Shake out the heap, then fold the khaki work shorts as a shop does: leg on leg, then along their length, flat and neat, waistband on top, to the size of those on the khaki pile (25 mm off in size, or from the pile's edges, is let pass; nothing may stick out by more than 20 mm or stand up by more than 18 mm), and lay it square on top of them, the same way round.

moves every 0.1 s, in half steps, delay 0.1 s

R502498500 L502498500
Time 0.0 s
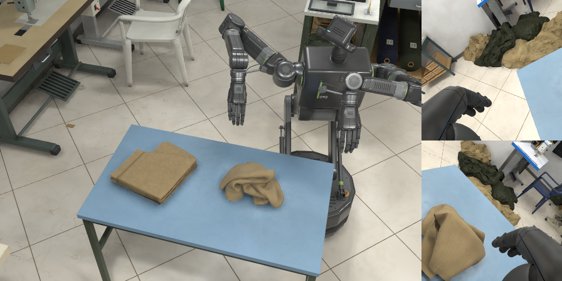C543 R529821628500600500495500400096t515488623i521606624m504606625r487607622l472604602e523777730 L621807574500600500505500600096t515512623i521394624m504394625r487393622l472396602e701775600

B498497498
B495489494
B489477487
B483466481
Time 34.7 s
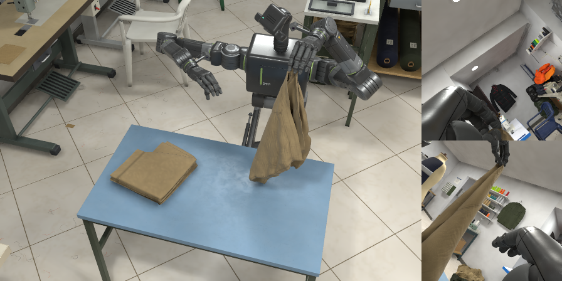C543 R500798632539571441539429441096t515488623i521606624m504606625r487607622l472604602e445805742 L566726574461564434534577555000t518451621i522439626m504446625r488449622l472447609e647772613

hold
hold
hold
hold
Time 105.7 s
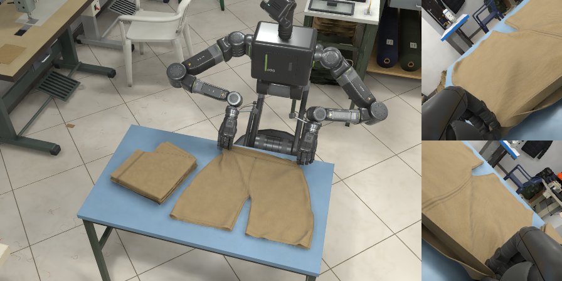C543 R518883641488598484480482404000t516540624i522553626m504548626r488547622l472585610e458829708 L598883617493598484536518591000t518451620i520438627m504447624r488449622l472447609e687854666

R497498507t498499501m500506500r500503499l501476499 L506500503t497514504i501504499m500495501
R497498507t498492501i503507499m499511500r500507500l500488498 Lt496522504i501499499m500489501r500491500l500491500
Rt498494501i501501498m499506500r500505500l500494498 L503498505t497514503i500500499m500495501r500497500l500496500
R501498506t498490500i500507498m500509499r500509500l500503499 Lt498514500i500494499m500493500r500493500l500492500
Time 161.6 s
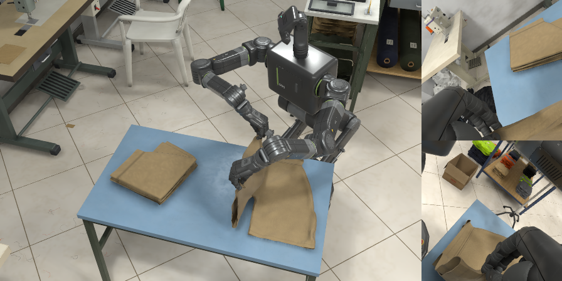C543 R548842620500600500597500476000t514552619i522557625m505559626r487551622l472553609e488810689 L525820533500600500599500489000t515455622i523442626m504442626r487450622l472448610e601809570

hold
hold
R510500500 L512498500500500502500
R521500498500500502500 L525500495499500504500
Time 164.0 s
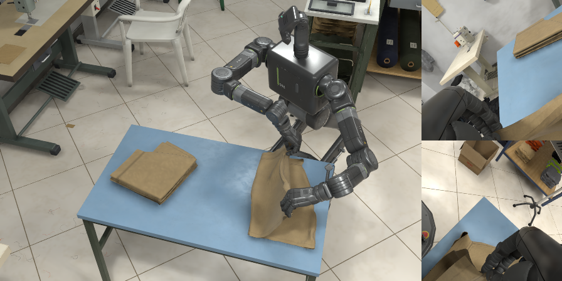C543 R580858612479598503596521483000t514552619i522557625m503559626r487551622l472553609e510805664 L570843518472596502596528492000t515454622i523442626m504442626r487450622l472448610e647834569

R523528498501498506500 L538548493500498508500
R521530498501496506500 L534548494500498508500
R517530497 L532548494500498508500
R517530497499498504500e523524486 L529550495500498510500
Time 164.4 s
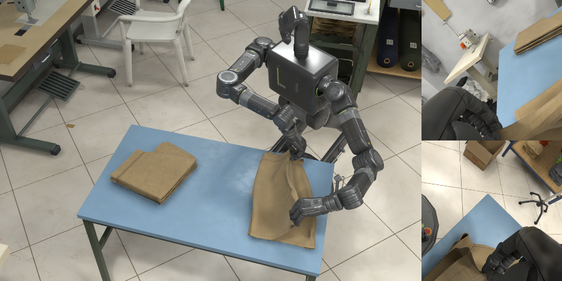C543 R585865610474597504595526485000t513552619i521557625m503559626r487551622l472553609e516807661 L578853516467594502594533493000t515454622i523442626m504442626r487450622l472448610e654838573

R515528497499498506500e523534488 L527550495500498508500
R514528499e525540488 L525550497500500508500
R512528500501498504500e522538490 L521548498500500508500
R512526500501498504500e522534492 L519548497501498506500
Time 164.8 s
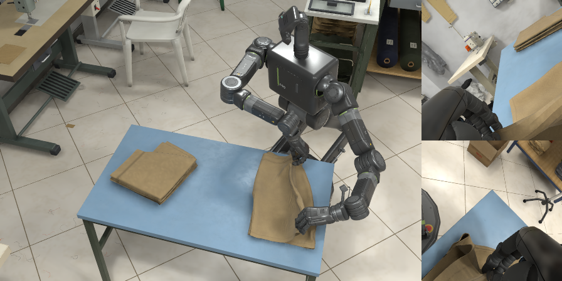C543 R588871609471596504595529486000t513552619i521557625m503559626r487551622l472553609e520813658 L583863514461592502592539494000t515454622i523442626m504442626r487450622l472448610e657843576

R510526500499498504500e522530492 L516546499499498506500
R508522500499496504500e519526495 L516542499499498506500
R506524501499498504500e517528495 L514542501501500506500
R506520501499498504500e517528497 L510538500501500506500
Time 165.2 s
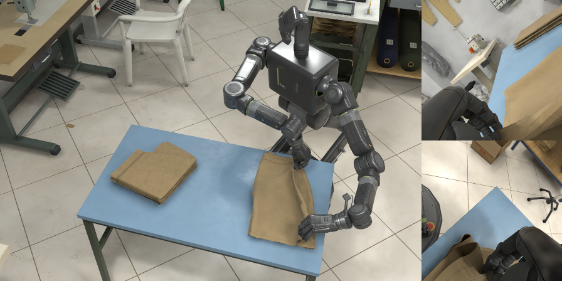C543 R590877609468595504594532488000t513552619i521557625m503559626r487551622l472553609e523819657 L587873513457590502590544495000t515454622i523442626m504442626r487450622l472448610e658847579

R504518501e515526497 L508534501
R504516501500498502500e514522499 L506528501499498504500
R502510502e511516498 L504516503
L502504502
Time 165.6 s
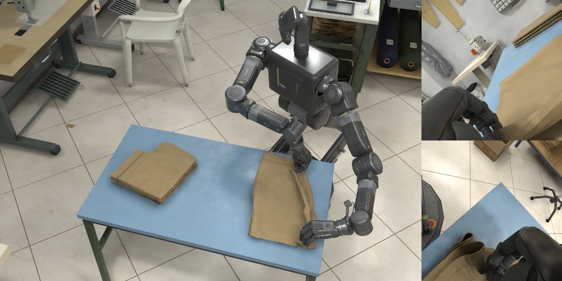C543 R591881608467594503594534489000t513552619i521557625m503559626r487551622l472553609e526824657 L588881513453588502588547496000t515454622i523442626m504442626r487450622l472448610e657851580

hold
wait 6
Rm502484493 L502496502
R502496502500502498500t506520487i499480491m502487494r500501500l500501500 L504494503t505472484i497522490m500512494r500499500l500499500
R502496502501502496500t504502499i500491496m501494497r500506500l500505500 L504494503t502491496i498510496m500505497r500494500l500494500
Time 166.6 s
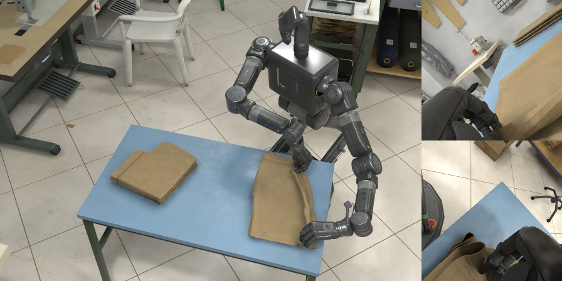C543 R591881608466594503593534489000t513552619i521557625m503559626r487551621l472553609e526825657 L589882513453588502588547496000t515454622i523442626m504442626r487450622l472448610e657851580

R502496502499502496500t502486505i501499500m501498499r500508500l500507500 L504494503t501506502i499502499m500501499r500492500l500493500
R502496502499502496500t503478506i502506500m501504499r500511500l500510500 Lt501515502i500495499m501495499r500489500l500491500
R502496502499502496500t503480506i500503500m501500499r500504500l500504500 L504494503t501511502i499500499m500499499r500496500l500496500
R502496502t503480503i500508500m501506499r500507500l500507500 L504494503t501515502i499494500m500493500r500493500l500493500
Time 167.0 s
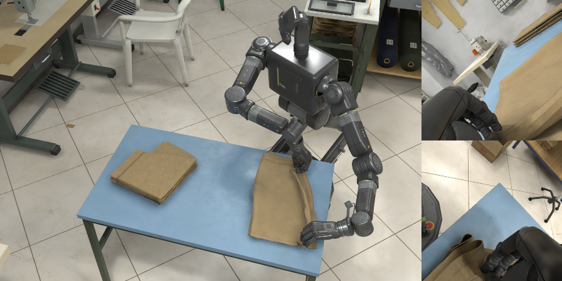C543 R591881608469595504594531488001t514542622i521558625m504559626r487558621l472560609e525826658 L589881513453588502588547496004t514460623i522442625m504442625r487442622l472441610e657851580

R502494502499502496500t501496500i500504500m500502499r500501500l500502500 Lt500505501m500496500r500497500l501496500
R502494500499502496500t500495499i500510500m500508499r500507500l500507500 L502494502t500507500i500490500m501489500r500492500l501492500
R500496500499502496500t499502499i499505500m500504500r500502500l500502500 L504494503t500500499i500495500m501495500r500498500l500497500
R502496502501502496500t499495500i499510500m501509500r500507500l500507500 L504492503t500505499i500490499m501491499r500493500l500493500
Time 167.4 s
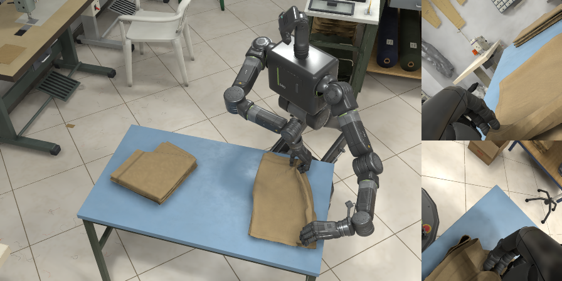C543 R591880608472596504595529486022t516528625i521565625m504565625r487563621l472566609e524827658 L590881513453588502588547496022t515472625i521435625m504435625r487436622l473434610e657851580

R502494502501502496500t499495500i499509500m501508500r500506500l500506500 Lt500505500i500491499m500492499r500494500l500494500
R500492502499502496500m500507500 L502490502500500498500
R498488502499502496500m500504500 L499486504499500494500i500496500
R499484504499502494500m500501500 L499482504500500492500t500494500i500500501m500499501r500501500l500501500
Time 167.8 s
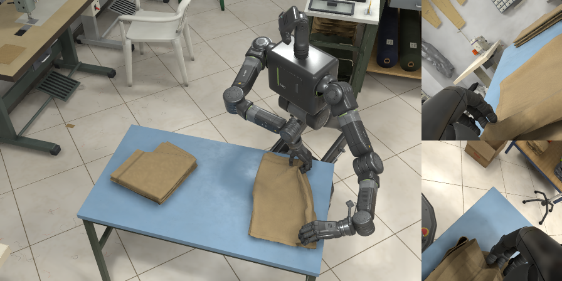C543 R592880608474597504595526485037t515523624i520575625m505575625r487571621l472573609e523827659 L590880513453588502588547496038t515477624i521424624m504424624r487429622l473427610e658850580

R499482504499502494500i500499500m500499500 L499480504500500490500t501484497i500507500m500504500
R499480504497502493500i501498500m500498500 L504478503500500490500t500501500i500501501m500500501r501500500l500500499
R498478502497502493500i501497500m500497500 L504474503498500489500i500504500m500504500r500499500l500499500
R497474504498504491500m500497500 L504472503498500487500
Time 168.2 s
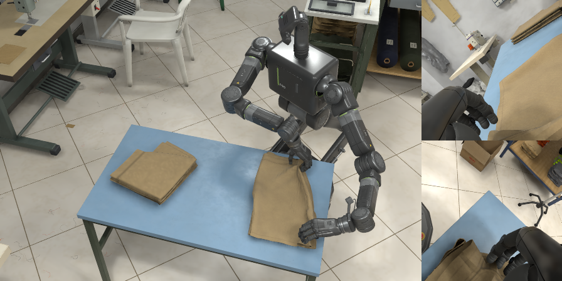C543 R592877608478598504596522484038t515522624i521576625m504575625r487572621l472574609e521827660 L591877513459591502591541496027t515468623i521427625m504426625r487429622l473428609e659848579

R497470504500506490500t500502500i500501500m500501500r500498500l500499500 L504470503499500486500i500502500r500499500l500499500
R495468503498508489500t501508499i500498500m500499500l500498500e483480505 L506466503501498486500t500502500
R493466503498512491500t500498500i500499500r500502500l500502500e477464506 L507466505501494486500t500502500i500498500m500499500r500498500l500498500
R483462503497518493500t500496500e470464511 L513460508501488486500t500502500
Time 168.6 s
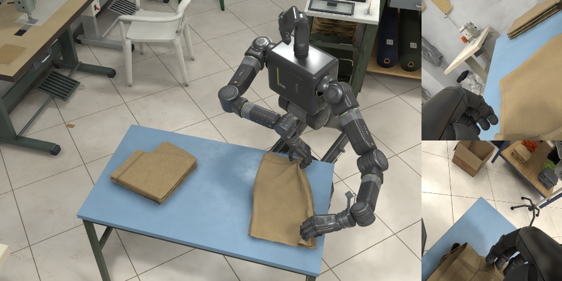C543 R591872608485599503597515480035t515525624i521574625m504574625r487571621l472573609e518826661 L592872513468595501595532496035t515478624i521428625m504428625r487428622l472426609e661844578

R471462505497526493500t500493500i500502500m500501500r500504500l500504500e464474518 L516460513503486486500t500503500i500498500m499498500r500497500l500497500
R457460504497528495500t500496500e454462526 L521456516503484486500
R444458504497528495500t500496500i500503500m500503500r500503500l500503500e449456531 L527456519503482486500t500503500i500498500m500498500r500498500l500497500
R430456503497528495500e446464539 L532456526501482486500e555454512
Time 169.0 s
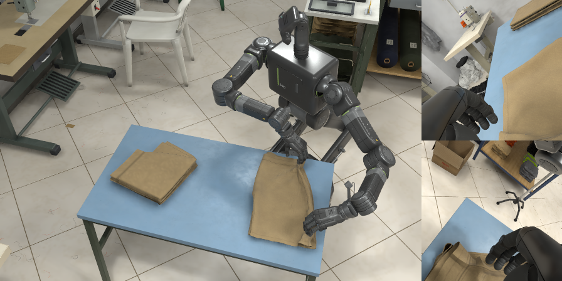C543 R586864608490599503593511464039t515520624i521574625m504574625r487574622l472576609e510819665 L595864514477597500597523506039t515480624i521426625m504426625r487425622l472423609e667838578

R422456504497528493500t500497500i500502500m500502500r500503500l500503500e446478547 L535456529503484486500t500502500i500497500m500497500r500498500l500498500
R414454502497528493500e448482551 L539452532503486486500
R410456503497526495500t500498500i500502500m500502500l500502500e452484552 L540454534503486486500t501502500i500498500m500498500r500498500l500498500
R408460503497524495500e456486551 L538458534502486488500
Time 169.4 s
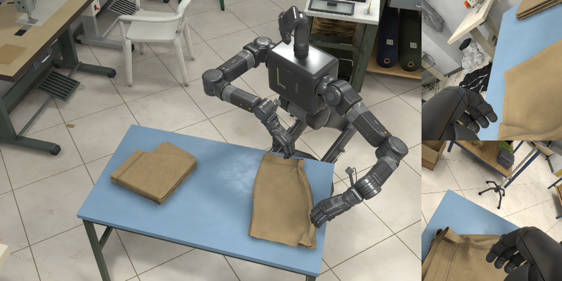C543 R571856609494600502585506447044t515517624i521576625m504576625r487577621l472579609e499813675 L603856519487599499598513517044t514482624i521424625m504423625r487423622l472421609e678829581

R410460503497522495500t500498500i500502500m500502500r500502500l500502500 L538458534502486488500t500502500i500498500m500498500r500498500l500498500
R412462504499520496500l500501500 L539460532502488490500
R420462503498518498500m500502500l500501500 L535462529502490490500t500502500r500498500l500499500
R426466502498516498500l500501500 L534468527502490490500
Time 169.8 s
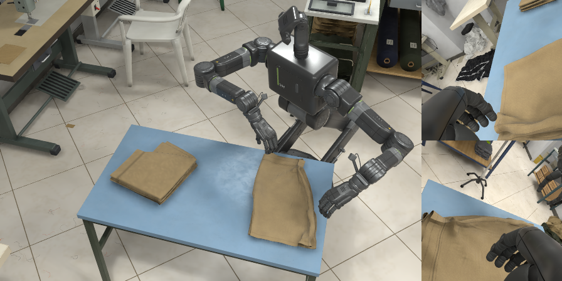C543 R553848609498600501575502434048t515515624i521578625m504578625r487579621l472581609e490811686 L610848525495600499596505527048t515484624i521422625m504421625r487421622l472419609e683828585

R438472503498512498500 L528472524501492492500
R461484503498508498500 L517482515
R483492503
L502498502500500498500
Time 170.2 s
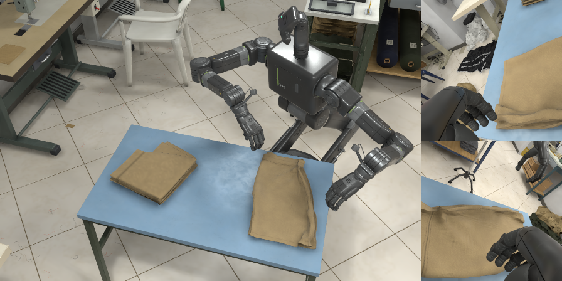C543 R541843609500600500569500428049t515515624i521579625m504580625r487579621l472582609e486809692 L616843529500600500595500532050t515486624i521421625m504421625r487420622l472419609e684831586

R502498502
hold
R501498496500502500500 L497498507500498500500
R501500484500508500500 L493498515500494502500
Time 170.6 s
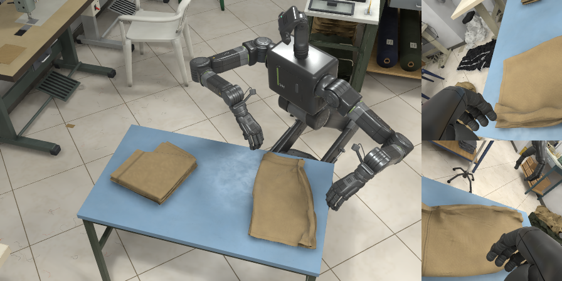C543 R541843609500600500569500427049t515515624i521579625m504580625r487579621l472582609e486809692 L616843529500600500595500532050t515486624i521421625m504421625r487420622l472419609e684830586

R503502472500512500500t500499500i500501500r501501500 L490500519500488502500i500499500m500499500l500499500
R505504464500514498500 L488502522502486502500
R505504460500516498500r500501500l500501500 L485504524502484502500t500501500r500499500
R506506458498518498500e517492473 L483506525502484502500
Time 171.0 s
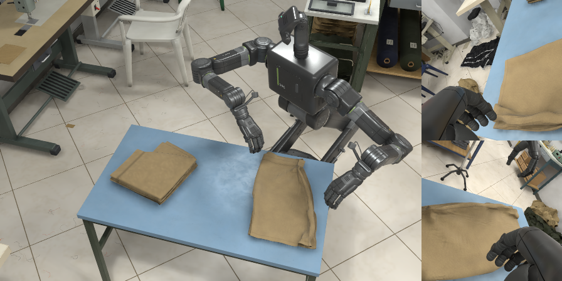C543 R541843604501600500564500423050t515514624i522579625m504580625r488580621l472582609e488809689 L614844532499600501592500538050t515486624i521421625m504420625r487420622l472418609e684833587

R506508458498520498500t500499500i499501500m500501500r500501500 L483506525500482502500i500499500
R504510456498522498500 L483508527502480502500
R505512454498524498500i500501500 L484510530502480502500t500501500m500499500l500499500
R505514452498524498500 L482512529502480502500
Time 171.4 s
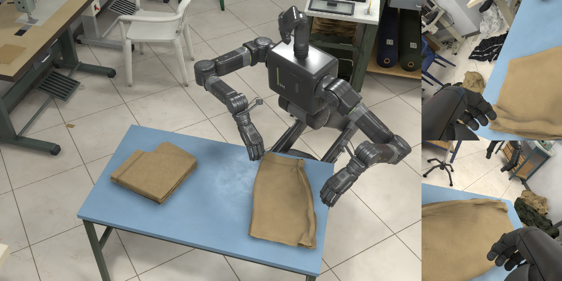C543 R542846595502600500552499415051t514514624i521580625m504580625r488581621l472583609e492808683 L611846537498600501587501550051t515486624i521420625m504420625r487419622l472418609e685837590

R505514452499524496500t501499500i500501500r500501500l500501500 L482514529501478504500i500499500r500499500
R505516452499526496500 L482518529501476504500
R505520454499528496500m500501500 L483518527501476504500t500501500m500499500l501499500
R507522454498528498500t500499500 L481520527502476502500r500499500
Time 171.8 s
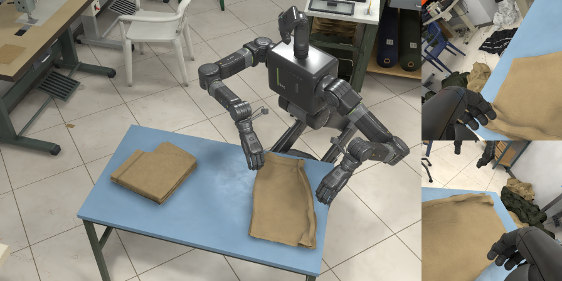C543 R543849584505600499537498407053t515513624i521581625m504581625r488581621l472584609e497809677 L607849542495600502578503562053t515487624i521419625m504419625r487419622l472417609e685841592

R506522458500528498500t500499500i500501500m500501500r500501500l500501500 L483522525502474502500t500501500i500499500
R505524460501528496500 L483524525502474502500
R505526464499530496500t500499500i500501500m500501500 L483526523501474504500t500501500m500499500r500499500l500499500
R506528469499530496500e527502477 L484526521501474504500
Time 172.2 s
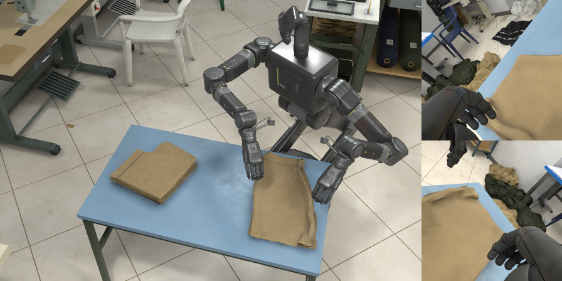C543 R544854575507600499518498402054t515512624i521582625m504581625r488582621l472585609e502810671 L604854547493600502566503575054t515488624i521419625m504418625r487418622l473416609e685844594

R507528475498528498500t500499500i500501500m500501500r500501500l500501500 L486528518503474505500t500501500i500499500r500499500
R506526479498528498500 L487528516504474503500
R505530485499530496500t500499500i500501500m500501500r500501500 L487530514502474502500t500501500i500499500m500499500r500499500
R506530489499530496500 L488528512501474504500e497508504
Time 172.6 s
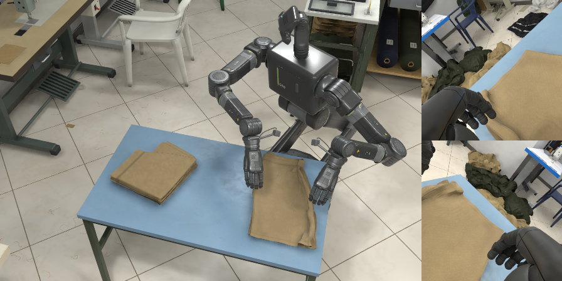C543 R545860569509600497498497400056t515512624i521582625m504582625r488583621l472586609e507811667 L601860550490599502551503586056t515489624i521418625m504418625r487417622l473415609e685847596

R505530495498524498500 L490528510501478504500
R506530499500514500500 L491530506502486502500
R506532501500506500500 L491530504500494500500
R506532501e511534496 L491532504
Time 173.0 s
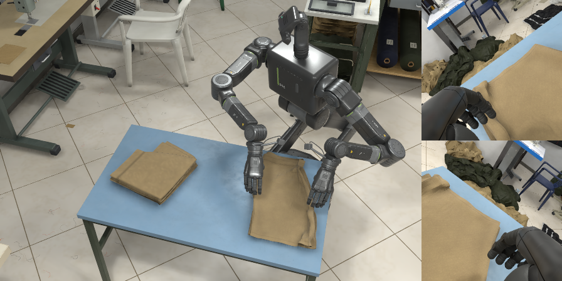C543 R546867567510599495482497402057t515511624i521583625m504583625r488583621l472586609e510814665 L599866552487599502537503593057t515489624i521417625m504417625r487417622l473415609e684849597

R506534501e511540498 L493534505
R506534501 L495534505
R504534501 L495534503
R504532503 L495532503
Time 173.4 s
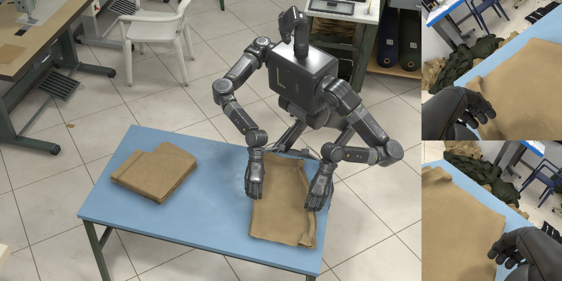C543 R547874567511599495481497402057t515511624i521583625m504583625r488583621l472586609e511821665 L597874552488599501537503593057t515489624i521417625m504417625r487417622l473415609e683851599

R502530502500502500500 L495532503
R502530502 L497528504
R502526502 L497526504
R502524502 L499524504
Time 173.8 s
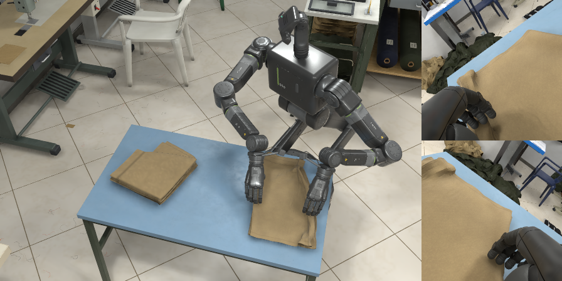C543 R548881567511599495480497402057t515511624i521583625m504583625r488583621l472586609e513825665 L596880552488599501537503593057t515489624i521417625m504417625r487417622l473415609e683854601

R500518502e508520501 L500518502
hold
L500502502
Rm500501501
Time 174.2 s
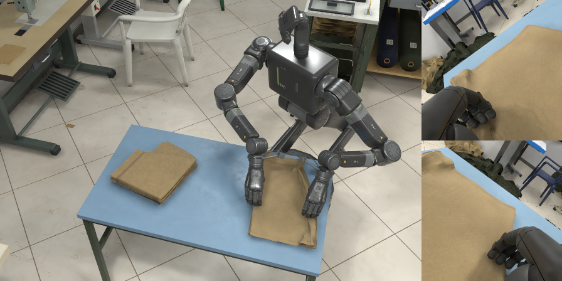C543 R548884567511599495480497402057t515511624i521583625m504583625r488583621l472586609e514828665 L596884553487599501537504593057t515489624i521417625m504417625r487416622l473415609e683856602

Rt500503500i500498500m500500501r500495500l500495500 Lt501496500i500502500r500505500l500504500
Rt500510500i500495500m500498500r500494500l500494500 Lt501489499i500506500m500502500r500507500l500506500
Rt501516499i500492500m500496500 Lt501482498i500509500m500504500
Rt501516498i500492499m500495499r500497500l500497500 Lt501482498i500509500m500505500r500505500l500503500
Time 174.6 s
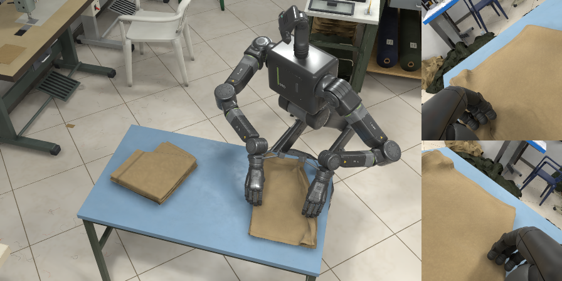C543 R548884567511599495480497402051t515515624i521580625m504582625r488579621l472581609e514828665 L596884553487599501537504593050t515484624i521421625m504418625r487420622l473420609e683856602

Rt501518497i500490499m500493499r500496500l500496500 Lt501484498i499509499m500507500r500506500l500504500
Rt500509498r500494500l500494500 Lt500493499m500507500r500507500l500506500
Rt500504500i500496500m500496500r500496500l500496500 Lt500498500i500503500m500505500
Rt499495501i500501500m500499500r500499500l501500500 Lt499506501i500498500m500502500r500501500l500501500
